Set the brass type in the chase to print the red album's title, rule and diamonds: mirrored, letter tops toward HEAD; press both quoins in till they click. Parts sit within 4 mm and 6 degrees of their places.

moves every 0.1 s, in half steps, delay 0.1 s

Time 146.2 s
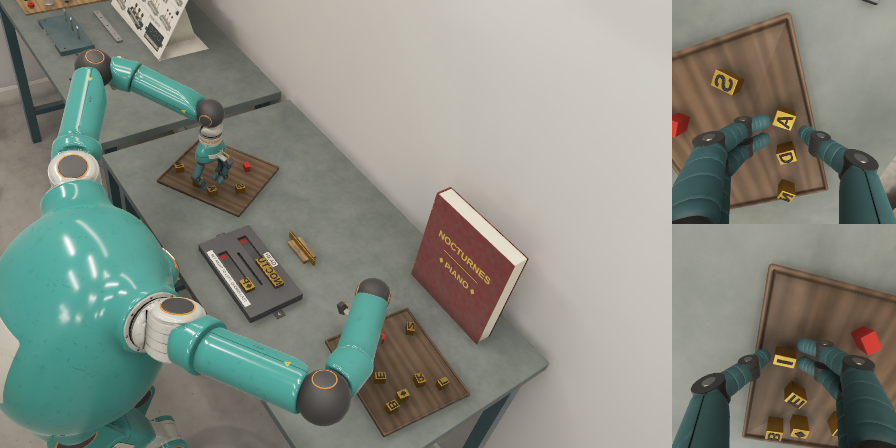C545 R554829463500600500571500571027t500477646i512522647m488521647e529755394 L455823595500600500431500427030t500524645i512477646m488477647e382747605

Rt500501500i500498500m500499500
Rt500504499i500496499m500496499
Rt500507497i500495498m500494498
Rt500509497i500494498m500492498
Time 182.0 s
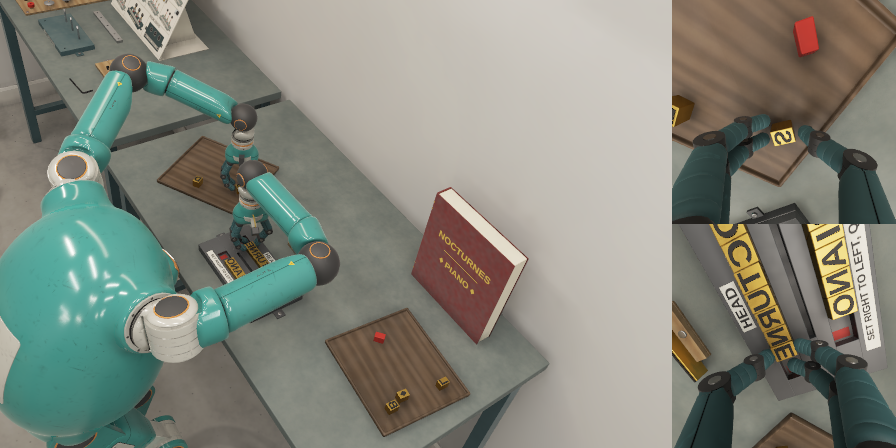C545 R486826544500600500404500473015t500482646i512518647m488511645e526768480 L475828601500600500600500507030t500524646i512477647m488477647e404747604

Rt500498500i500501500m500502500 Lt500495500i500505500m500506500
Rt500497500i500503500m500504500 Lt500499500i500501500m500502500
Rt500496500i500504500m500505500 Lt500496498i500503499m500504498
Rt500495500i500505500m500508501 Lt500492497i500505498m500506497
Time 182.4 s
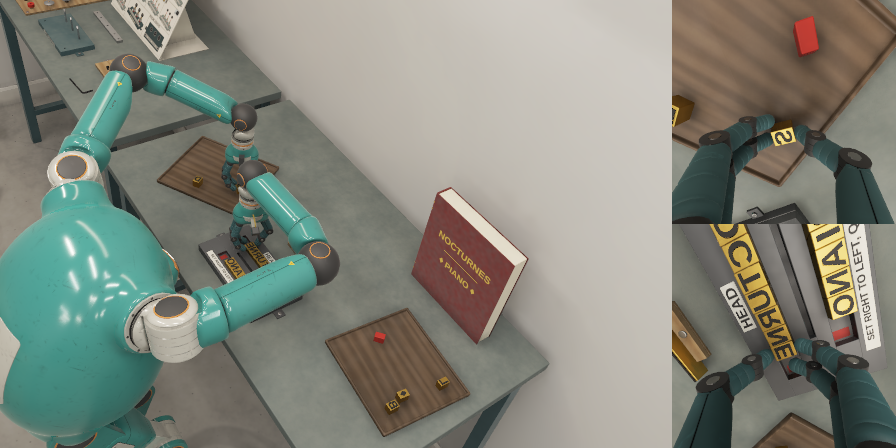C545 R486826544500600500404500473020t500479646i512520647m488513645e526768480 L475828601500600500600500507022t500520646i512482647m488481647e404747604

Rt500497500i500503500m500507501 Lt500491497i500506498m500507498
Rt500499500i500502499m500506501 Lm500507498
R500496500 L500494500m500509498
R500486500i500499499 L500480500i500502500m500510497
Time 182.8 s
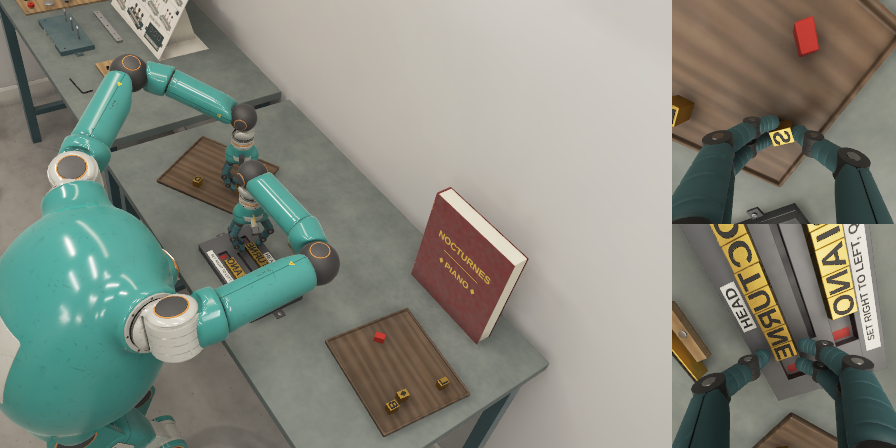C545 R486826544500600500404500473029t500476646i512523647m488521646e526768480 L475827601500600500600500507016t500517645i512487645m488481647e403747604

R501476499i500499500 L499466499
R507474493 L500460494
R522478477 L504466487500498500500
R548488449 L505482474500496500500
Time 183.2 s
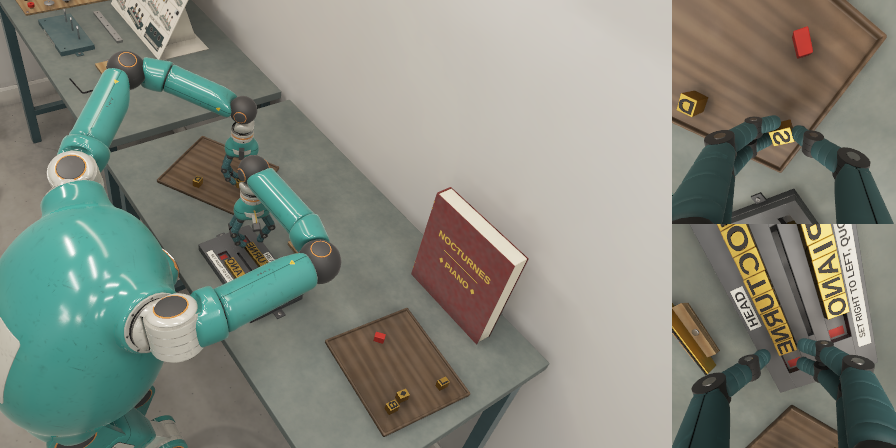C545 R487821542500600500404500473028t500476646i512523647m488521646e526766480 L475821600500600500600500507015t500517645i512488645m488481647e402745604

R571498424499502501500e546494414 L507496460500496500500
R588500410e548492391 L509500450500496500500
R596500401 L510498446500494500500
R596502398500502500500 L508500445499494501500e522488491
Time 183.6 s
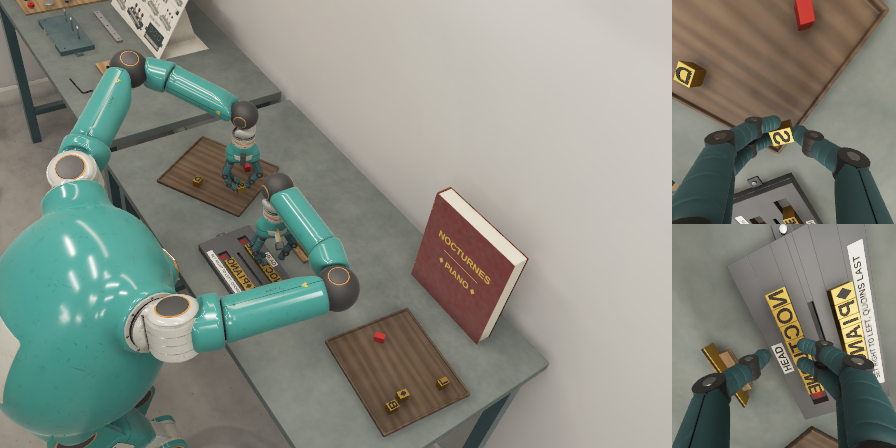C545 R504820525500600500403500474028t500476646i512522647m488521646e535765461 L477820591500600500599500510015t500517645i512488645m488481647e404743603

R596502398 L508500445499494501500
R596502398499502499500 L507498446500494500500
R596502398497502500500 L508498447499494499500
R596502398e487484386 L508498447499494499500
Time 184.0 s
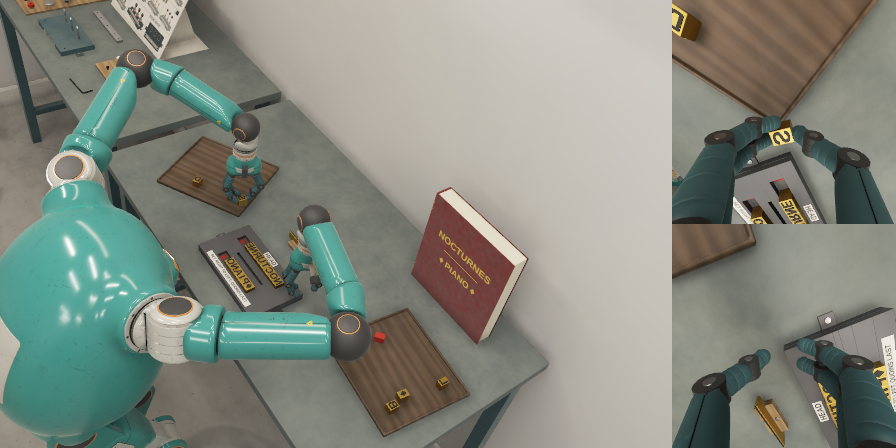C545 R525821503500600501403500475028t500476646i512522647m488521646e540764433 L478819579500600500599500515015t500517645i512488645m488481647e409741601

R596504398500502500500e477476393 L508500445500494500500m500511496
R598504400 L508500445500494500500
R598504400499502499500 L508500445500494500500
R596506398 L508502447499494501500
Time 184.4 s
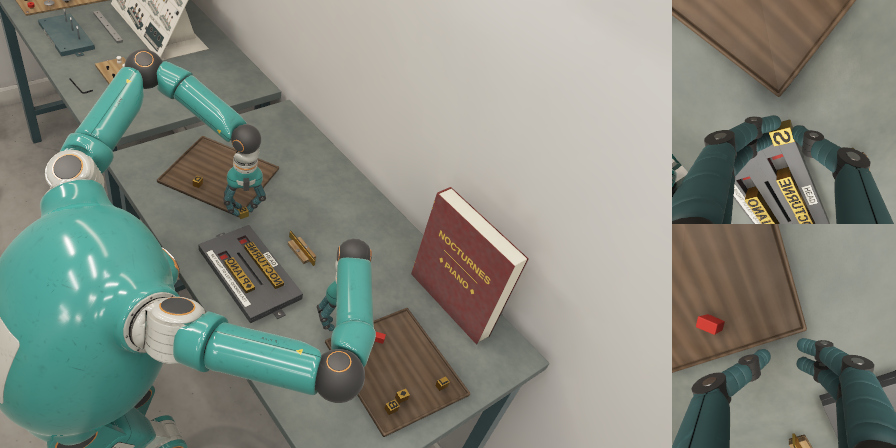C545 R547822480500600500403500477028t500476646i512522647m488521646e536760408 L480819566500600500598500520015t500517645i512488645m488481647e415739599

R596504398500502500500 L510498446500494500500
R595504400500502500500 L510498446500494500500
R591504404499502499500 L509500450500494500500
R581504417499502499500 L506500456
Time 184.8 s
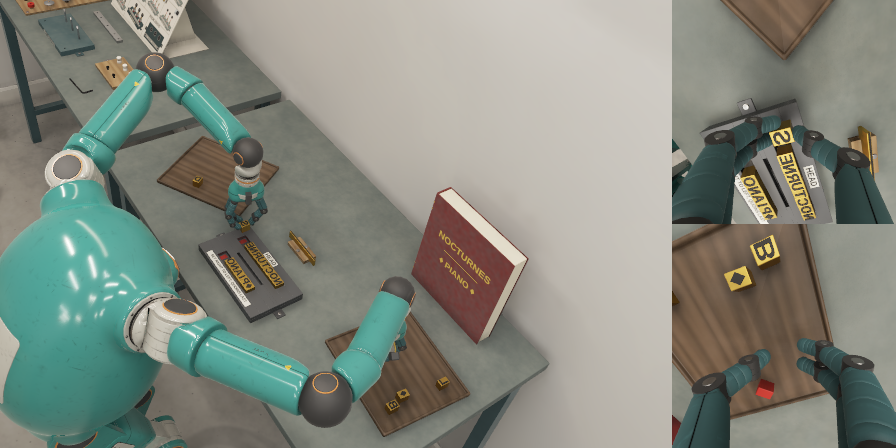C545 R570823455499600500402499478028t500476646i512522647m488521646e529758394 L482819553500600500597500525015t500517645i512488645m488481647e424738594

R563504436 L505500466499498499500
R537502461 L504500479499498499500
R518502481 L501500490500498500500
R505504494 L500502497
